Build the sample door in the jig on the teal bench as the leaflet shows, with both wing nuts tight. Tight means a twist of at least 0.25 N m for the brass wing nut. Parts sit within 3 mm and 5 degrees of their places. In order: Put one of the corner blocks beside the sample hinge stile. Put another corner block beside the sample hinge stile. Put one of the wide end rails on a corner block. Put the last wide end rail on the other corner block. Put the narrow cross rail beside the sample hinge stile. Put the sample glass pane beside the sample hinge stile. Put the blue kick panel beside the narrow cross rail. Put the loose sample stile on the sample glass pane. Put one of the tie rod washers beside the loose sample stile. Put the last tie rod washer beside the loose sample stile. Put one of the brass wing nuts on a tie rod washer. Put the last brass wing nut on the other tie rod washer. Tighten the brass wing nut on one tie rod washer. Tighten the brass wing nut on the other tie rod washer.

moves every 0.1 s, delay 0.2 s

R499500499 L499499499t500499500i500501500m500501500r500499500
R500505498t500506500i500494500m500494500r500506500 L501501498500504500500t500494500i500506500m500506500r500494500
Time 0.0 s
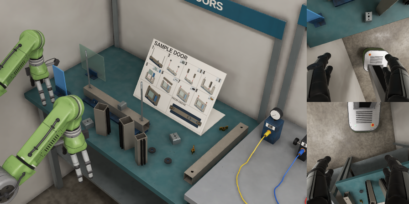C540 R441783501500600500451500587126t518426647i518574647m482574647r482426647e393748447 L392783600500600500549500413126t518574647i518426647m482426647r482574647e349745541

R502513497t500512500i500489500m500489500r500511500 L503504496501511499500t500488500i500512500m500512500r500488500
R504520497t500511500i500489500m500489500r500511500e499514499 L507507493501520499500t500489500i500512500m500511500r500489500e499505498
R505524497t500509499i500490499m500490499r500510499 L510510491501529499500t500491500i500511500m500511500r500489500
R503522497t500506500i500489500m500489500r500511500e498510497 L512511490501534499500t500494500i500511500m500511500r500489500
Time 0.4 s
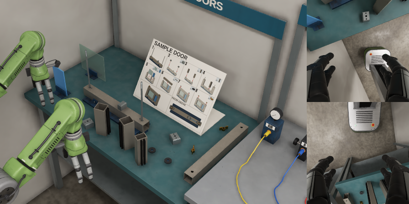C540 R442788500500600500451500587110t518437647i518563647m482563647r482437647e393752447 L394785599501600501535500406110t518563647i518437647m482437647r482563647e349747540

R502516497t500505500i500489500m500489500r500511500e497505497 L512512491502536498500t500495500i500511500m500511500r500489500e501509499
R501509498t500505500i500488500m500488500r500512500 L511512492502537498500t500495500i500511500m500511500r500489500
Rt500507500i500489500m500489500r500511500 L511512493502537499500t500493500i500511500m500511500r500489500
R499500499t500508500i500496500m500496500r500504500 L511512494502538499500t500492500i500510500m500511500r500489500
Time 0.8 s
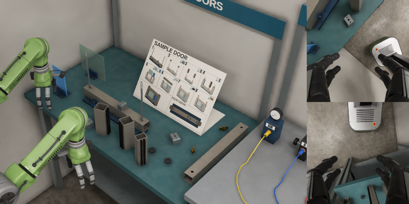C540 R443795500500600500451500587087t518446647i518548647m482548647r482452647e392755446 L400791595503600502478503402087t518554647i518452647m482452647r482548647e349751539

Rt500508500i500496500m500496500r500504500 L511512496502538499500t500492500i500505500m500505500r500496500
Ri500499500m500499500r500501500 L511512497503537499500t500491500i500504500m500504500r500496500
Rt500506500i500484498m500484498r500516498 L511512498503537499500t500496500i500501500m500501500r500499500
Rt500499500i500499500m500499500r500501500 L511512499503537499500t500494500i500516498m500516498r500484498
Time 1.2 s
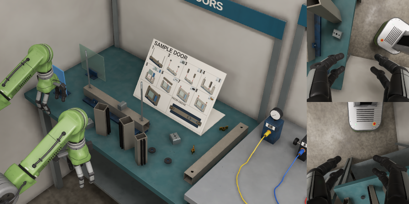C540 R443795500500600500451500587074t518454647i518544647m482544647r482456647e392755446 L404795594505600503436505423070t518545647i518459647m482459647r482541647e350757539

Rt500501500i500499500m500499500r500501500 L511511500504537499500t500499500i500501500m500501500r500499500
Rt500502500i500506501m500506501r500494501 L511511501504537500500t500493499i500507499m500507499r500493499
Ri500503500m500503500r500497500 L511510502505537500500t500498499i500493500m500493500r500507500
L512510503505537499500t500499500i500495500m500495500r500505500
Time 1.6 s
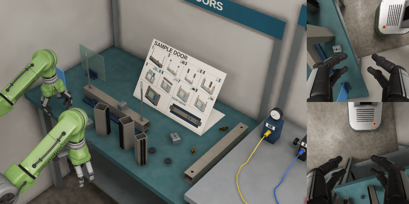C540 R443795500500600500451500587068t518457647i518541647m482541647r482459647e392755446 L410801595508600504404509473057t518539646i518466646m482466646r482534646e352762540

L512511504505537499500
L512511505506537500500
L513510506507537500500
L513510506508537499500
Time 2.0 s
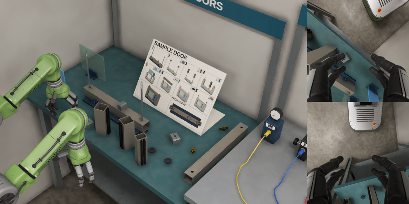C540 R443795500500600500451500587069t518458647i518542647m482542647r482458647e392755446 L415806597511599507404509527062t518539647i518461646m482461646r482539646e354766542

L513511507508537499500
L513513507508535500500
L514515508508533500500
L514520509507524500500
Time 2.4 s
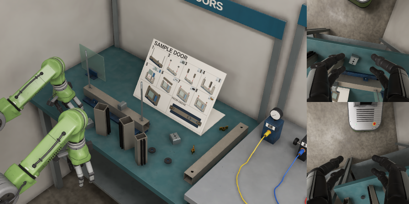C540 R443795500500600500451500587069t518458647i518542647m482542647r482458647e392755446 L421811600516598510430504571063t518539647i518461646m482461646r482539646e356770543

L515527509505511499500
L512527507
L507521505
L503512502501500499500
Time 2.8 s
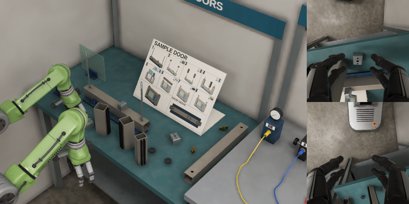C540 R443795500500600500451500587069t518458647i518542647m482542647r482458647e392755446 L427822604518597513442500582063t518539647i518461646m482461646r482539646e358772545

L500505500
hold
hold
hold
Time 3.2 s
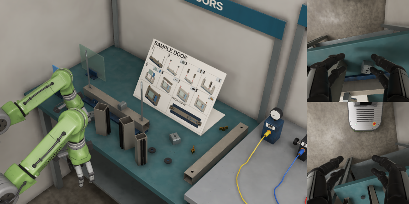C540 R443795500500600500451500587069t518458647i518542647m482542647r482458647e392755446 L428824604519597513443500582063t518539647i518461646m482461646r482539646e359772545

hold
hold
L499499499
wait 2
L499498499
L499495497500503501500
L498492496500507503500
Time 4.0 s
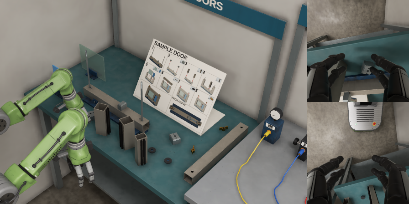C540 R443795500500600500451500587069t518458647i518542647m482542647r482458647e392755446 L427824604519597513443500582063t518539647i518461646m482461646r482539646e358772545

L497488494499511506500
L497485493498513507500
L497483492497515508500
L496483492497517508500
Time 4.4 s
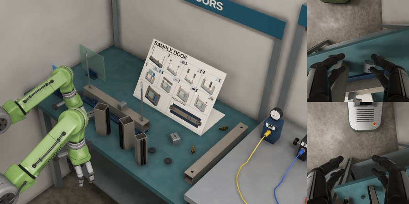C540 R443795500500600500451500587069t518458647i518542647m482542647r482458647e392755446 L426819602513599509457497590063t518539647i518461646m482461646r482539646e360771546

L496484492497517507500
L496485492496516506500
L496486493497513506500
L496488494497511505500
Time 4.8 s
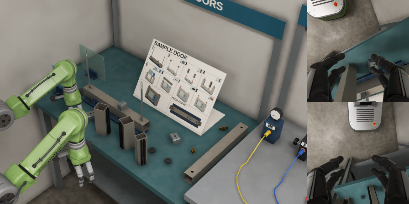C540 R443795500500600500451500587069t518458647i518542647m482542647r482458647e392755446 L425812598505600503480498598063t518539647i518461646m482461646r482539646e363768548

L496491495498508503500
L497494497498505502500
hold
hold
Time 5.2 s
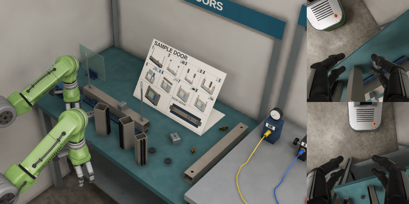C540 R443795500500600500451500587069t518458647i518542647m482542647r482458647e392755446 L423809597501600500489500599063t518539647i518461646m482461646r482539646e365765549

L499500499500500500500
hold
L499499499
R499494499e500494500 L499494499e501499501
R500487499e500489500 L500487499e502495501
R500485499e500488500 L500485499e502491501
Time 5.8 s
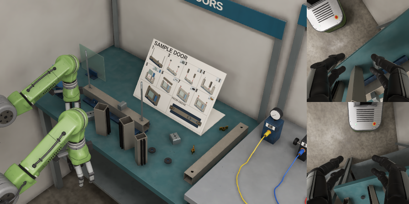C540 R443795500500600500451500587069t518458647i518542647m482542647r482458647e392754446 L423809597500600500490500599063t518539647i518461646m482461646r482539646e365765549

R499488499e500489500 L500487499e501489501
R499490500e500490500 L499489499e500489500
R499493500e500492500 Le500491500
Re500496500 Le500494500
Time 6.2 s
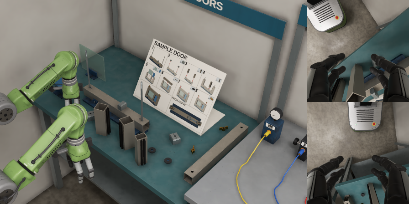C540 R443790500500600500451500587069t518458647i518542647m482542647r482458647e392749446 L423804597501600500490500599063t518539647i518461646m482461646r482539646e366761549

hold
hold
hold
B503499503
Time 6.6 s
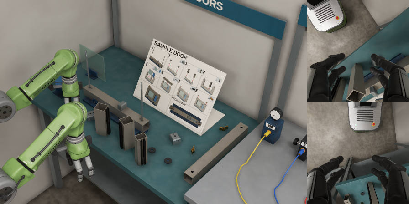C540 R443789500500600500451500587069t518458647i518542647m482542647r482458647e392748446 L423803597500600500490500599063t518539647i518461646m482461646r482539646e365760549

B511494513
L500499500 B524488526
B536483539
B546479548
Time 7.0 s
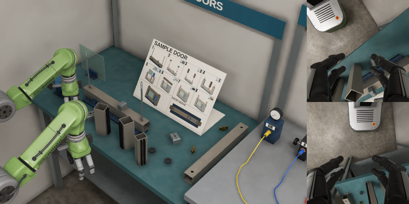C540 R447788505501600500447500585069t518458647i518542647m482542647r482458647e398748448 L423802601501600500485500599063t518539647i518461646m482461646r482539646e368760550

B551476554
B553476557
B551477555
B544480548
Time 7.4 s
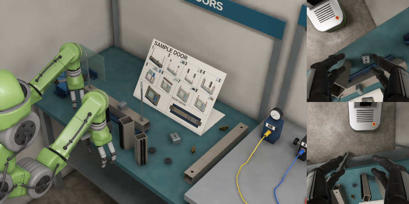C540 R467789523500600500434500575069t518458647i518542647m482542647r482458647e424748459 L428803614500600500470500595063t518539647i518461646m482461646r482539646e379760555

B535484538
B524489526
B511495512
hold
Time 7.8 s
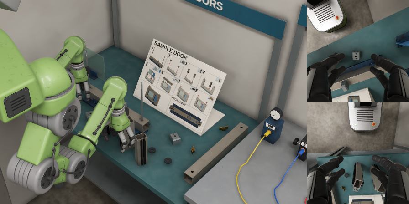C540 R476789536500600500427500568069t518458647i518542647m482542647r482458647e442748469 L428803623500600500460500592063t518539647i518461646m482461646r482539646e386760559

hold
hold
hold
hold
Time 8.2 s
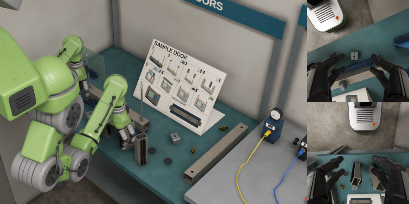C540 R474788536500600500427500568069t518458647i518542647m482542647r482458647e443748469 L426802622501600500460500592063t518539647i518461646m482461646r482539646e386760560

hold
hold
hold
hold
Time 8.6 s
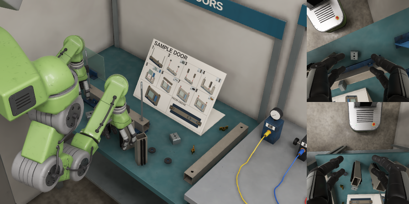C540 R476789536500600500427500568069t518458647i518542647m482542647r482458647e443748470 L428803623500600500460500592063t518539647i518461646m482461646r482539646e386760560

hold
R508500506
R518501514500501499500
R528502522501504498500
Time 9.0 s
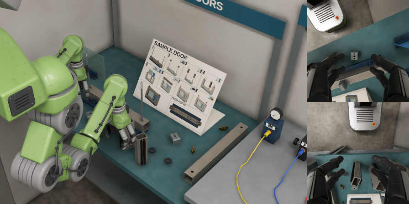C540 R476789537500600500427500568069t518458647i518542647m482542647r482458647e443748471 L427802623501600500460500592063t518539647i518461646m482461646r482539646e386760560

R534503527502506497500
R538504531502508496500
R539507532502509495500
R538511533503510495500
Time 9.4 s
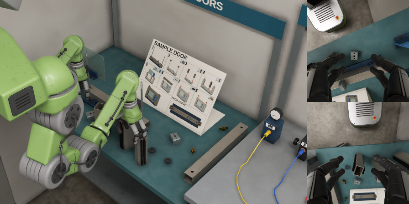C540 R492791550504600500434502575069t518458647i518542647m482542647r482458647e451749483 L427803623501600500460500592063t518539647i518461646m482461646r482539646e386760560

R536516533504510495500
R534521534504510495500
R532525533505510494500
R530529532505510494500
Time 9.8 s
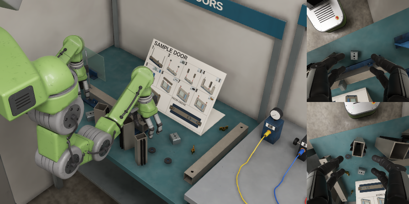C540 R506797562509600502444504583069t518458647i518542647m482542647r482458647e460751496 L427803623501600500460500592063t518539647i518461646m482461646r482539646e386760560

R527532531505510494500
R524533528505509495500
R522534525506508495500
R517532518505506496500
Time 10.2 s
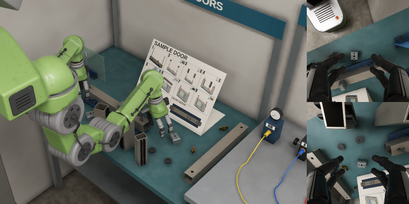C540 R518810575517598505456503590069t518458647i518542647m482542647r482458647e466752507 L427803623501600500460500592063t518539647i518461646m482461646r482539646e386760560

R512528512504505497500
R507522507503503498500
R504515503503502498500
R501507500502501499500
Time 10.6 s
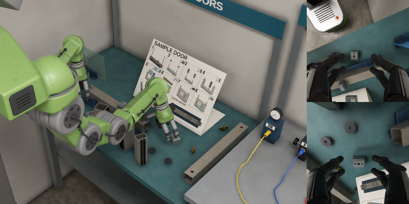C540 R524823582521597507463501593069t518458647i518542647m482542647r482458647e470751512 L427803623501600500460500592063t518539647i518461646m482461646r482539646e386760560

hold
hold
R499500499
R500501499t500503500i500497500m500497500r500503500
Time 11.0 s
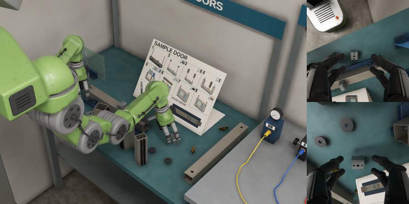C540 R525824582522597508464500593069t518458647i518542647m482542647r482458647e470751512 L427803623501600500460500592063t518539647i518461646m482461646r482539646e386760560

R502509500t500508500i500492500m500492500r500508500
R504517501t500512500i500488500m500488500r500512500
R505520501t500512500i500488500m500488500r500512500
R504517501t500512500i500488500m500488500r500512500
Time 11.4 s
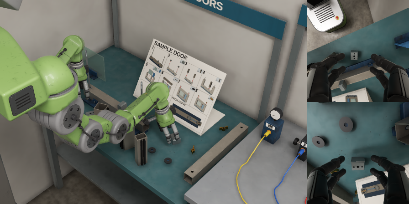C540 R526829582522597508464500593050t518467647i518534647m482534647r482466647e471750513 L427803623501600500460500592063t518539647i518461646m482461646r482539646e386760560

R503513500t500513500i500488500m500488500r500512500
R502508500t500513500i500488500m500488500r500512500
Rt500506500i500489500m500500499r500500499
Rt500504500i500495500m500500499r500500499
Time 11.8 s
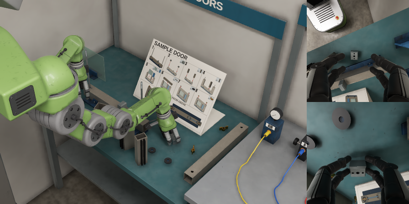C540 R527834583522597508464500593024t518482647i518521647m482527648r482472648e474748516 L427803623501600500460500592063t518539647i518461646m482461646r482539646e386760560

Rt500502499i500498499m500494498r500507498
Rt500507498i500493497m500485497r500515497
Rt500512495i500485493m500477493r500523493
R499497498t500514493i500481491m500471490r500528490
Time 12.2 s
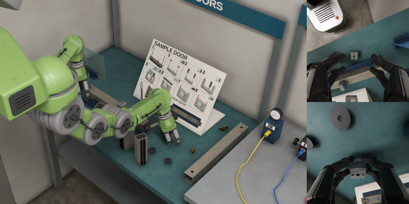C540 R527835583522597509464500593008t518489645i518512645m482527647r482473647e474748516 L427803623501600500460500592063t518539647i518461646m482461646r482539646e386760560

R499488498t500509495r500528490
R499476499t500504498i500494497m500476492r500524492
R497462500t500496502i500504502m500487497r500514497
R494452501500499500500t500493502i500509503m500491498r500509498
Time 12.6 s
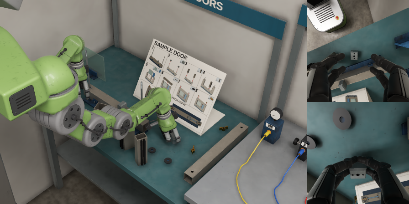C540 R527830583522597509464500593000t518494643i518506642m482526647r482473647e473749514 L427803623501600500460500592063t518539647i518461646m482461646r482539646e386760560

R492446502501496499500t500494502i500508503
R491444504501494499500t500502499i500498499m500483495r500518495e495489499 Le501501501
R490444506500492500500t500511496i500486494m500474491r500526491
R489444508500491500500t500512495i500483493m500472490r500529490
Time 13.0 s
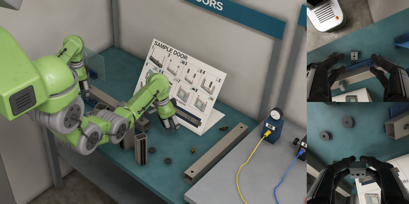C540 R524810584522597511459499591008t518489645i518512644m482527647r482473647e469749511 L427803623500600500460500592063t518539647i518461646m482461646r482539646e386760560

R488445508500490500500i500489495r500528490
R488444510499490500500t500501500i500499500m500481495r500519495
R486444511499490500500t500493502i500509503m500491498r500509498
R482446512499490500500
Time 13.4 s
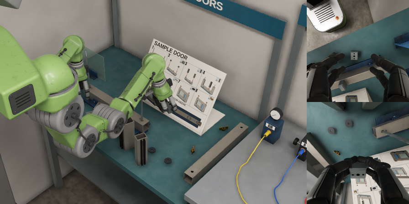C540 R519784589521597514446499584000t518493644i518506642m482527647r482473647e468742513 L427803623500600500460500592063t518539647i518461646m482461646r482539646e386760560

R477449513499490501500t500497500i500503501m500487496r500513496
R471454513499490501500t500507497i500491496m500478493r500522493
R465464513499490500500t500513495i500483493m500471490r500528490
R460476512499491500500t500510496m500472490r500528490
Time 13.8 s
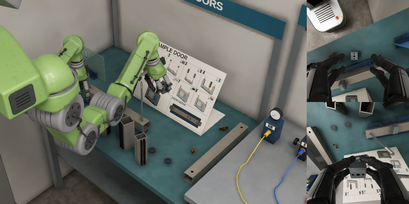C540 R509765594518597516434499576000t518492643i518507642m482527647r482473647e467733518 L427803623500600500460500592063t518539647i518461646m482461646r482539646e386760560

R461491509499493500500t500503499i500495498m500476492r500524492
R466502506499495500500t500496502i500505502m500487497r500514497e486499501 Le501501501
R477509503500496501500t500493502i500509503m500491498r500509498
R488509501t500494502
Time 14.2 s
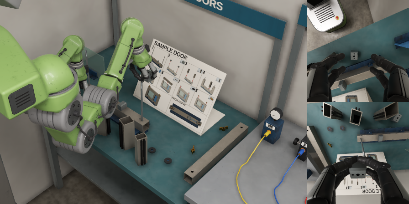C540 R494762598517597517428500569000t518492644i518508643m482527647r482473647e460730520 L427803623501600500460500592063t518539647i518461646m482461646r482539646e386760560

R497506499500499500500t500502499i500497499m500483495r500518495
Rt500510496i500486494m500474491r500526491
Rt500512494i500484492m500472489r500529489
Rt500508496i500489494
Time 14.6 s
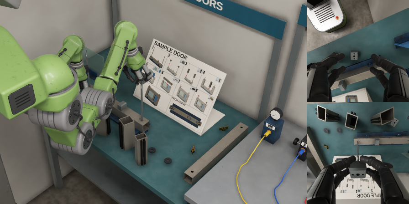C540 R492765599516597517427500568000t518492643i518507643m482527647r482473647e459732520 L427803623501600500460500592063t518539647i518461646m482461646r482539646e386760560

Rt500500501i500499500m500481494r500519494
Rt500493503i500509504m500491498r500509498
R499498498
R499498497t500498500i500504501m500487497r500513497
R500498497t500507497i500491496m500478493r500522493
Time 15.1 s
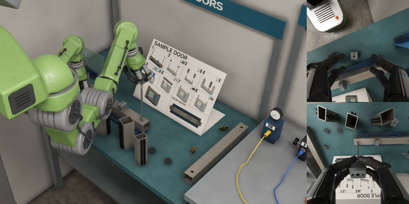C540 R492765599516597517427500568007t518489645i518511645m482527647r482473647e459732520 L427803623501600500460500592063t518539647i518461646m482461646r482539646e386760560

Rt500512495i500483492m500471490r500529490
hold
Rt500503499i500494498m500476492r500524492
Rt500496501i500505502m500487496r500514496
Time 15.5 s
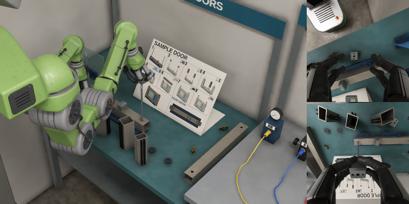C540 R492764598516597517427500568000t518494643i518505642m482526647r482473647e459732519 L427803623501600500460500592063t518539647i518461646m482461646r482539646e386760560

Rt500493502i500509503m500491498r500509498
hold
Rt500503499i500497499m500481495r500518495
Rt500511495i500485493m500473490r500527490
R499501498502500499500t500512495i500484492m500471489r500528489
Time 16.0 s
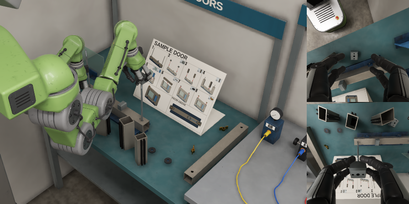C540 R492764598516597517427500568004t518490644i518510644m482527647r482473647e459732519 L427803623501600500460500592063t518539647i518461646m482461646r482539646e386760560

R499503498503501497500i500489495r500528490
R499504498t500500501i500499500m500481494r500519494
R500503499501500499500t500493503i500509504m500491498r500509498
R500504499
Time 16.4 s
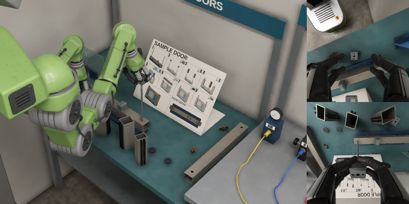C540 R492766598519596519427500569000t518493643i518506642m482526647r482473647e458734518 L427803623501600500460500592063t518539647i518461646m482461646r482539646e386760560

R500504498t500498501i500503501m500487497r500513497
R500504498t500507497i500491496m500478493r500522493
R500503498t500512495i500483492m500471490r500529490
Rm500472489
